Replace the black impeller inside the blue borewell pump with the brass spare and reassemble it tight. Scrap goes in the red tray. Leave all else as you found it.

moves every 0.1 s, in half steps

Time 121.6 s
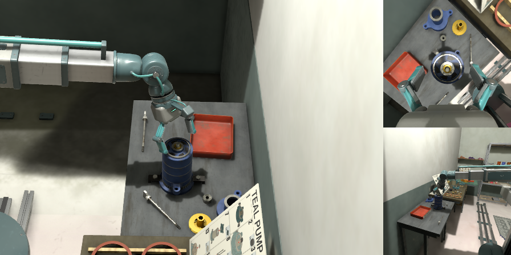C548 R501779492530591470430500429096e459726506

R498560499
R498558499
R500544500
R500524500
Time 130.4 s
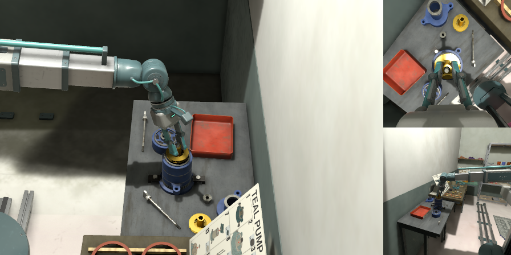C548 R500785492529591472430501429020e459729506

R500488500
R500472500
R500448500
R500434500
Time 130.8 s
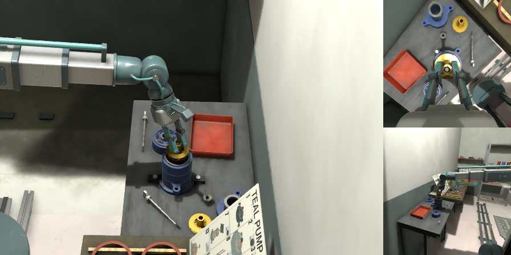C548 R500782492529592472430500429020e459726506

R500434500
R500448500
R500470500
hold
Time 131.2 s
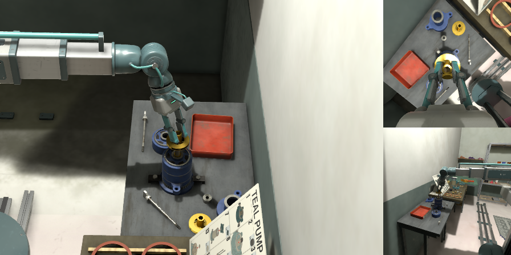C548 R500771492529592472430500429020e459717506

hold
hold
R487496501
R475494503
R448494507
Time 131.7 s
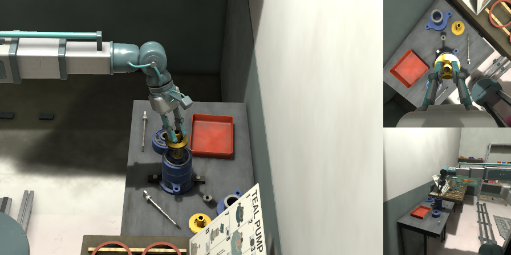C548 R499771492529592472430500429020e457717506

R426502512
R413522521
R415546526
R432576532
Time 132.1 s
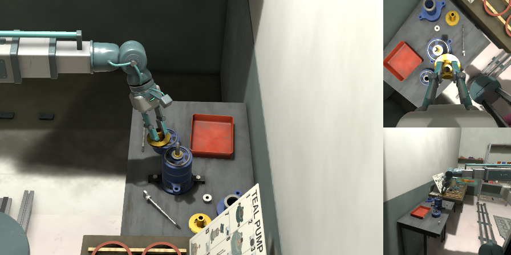C548 R485774496529591472430501429020e444720508

R450600534
R469616534
R481622533
R490620531
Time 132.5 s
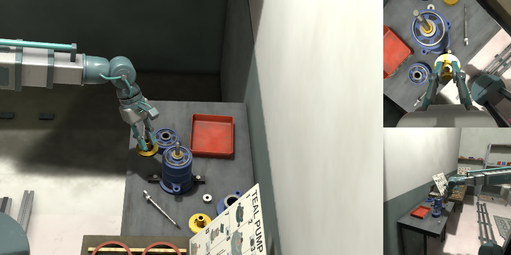C548 R478793502529591471430500429020e438736513

R492616531
R496598526
R495578518
R498554511
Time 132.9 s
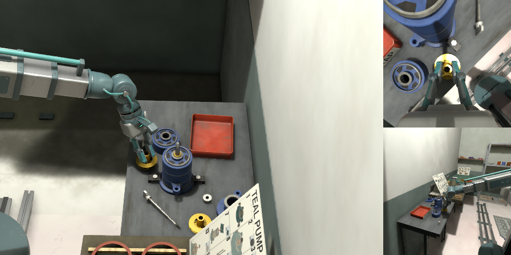C548 R477812506529591472430500429020e438752517

R500534504
R499518502
hold
hold
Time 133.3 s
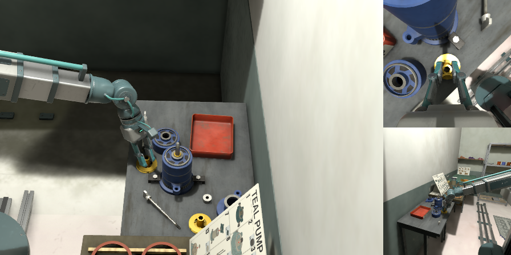C548 R477816507529591472430500429020e438755518

hold
R500502500500500500519
hold
hold
hold
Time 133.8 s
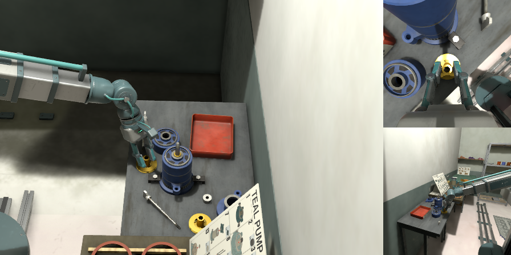C548 R477817507529591472430500429027e438756518

hold
hold
R500498500
R500490500
R501476498
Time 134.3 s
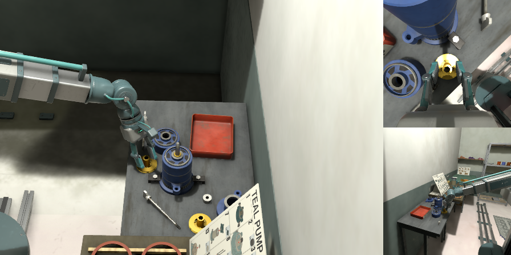C548 R477816507529591472430500429039e438755518

R504450498
R510426495500500500540
R519402489500500500540
R528390482498500499540
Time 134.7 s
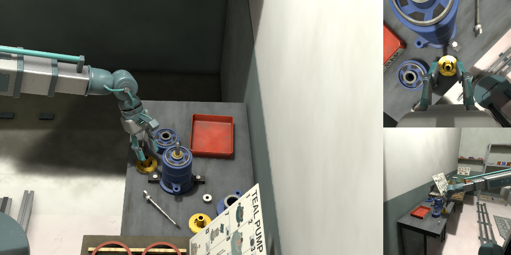C548 R479805506529591472430500429043e439745517

R539388475498500499540
R551396468498500499540
R562422462498500499529
R571452455
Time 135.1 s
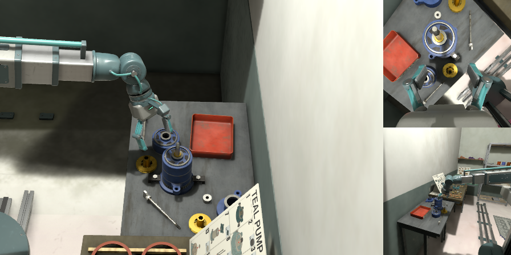C548 R485788502529591471430500429087e446730513

R577484454
R574504455498500499500
R555514466
R533518478
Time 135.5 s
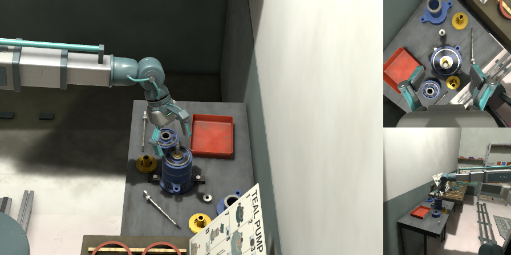C548 R498785494529591471430500429096e458730507

R515514491
hold
hold
R500502500
hold
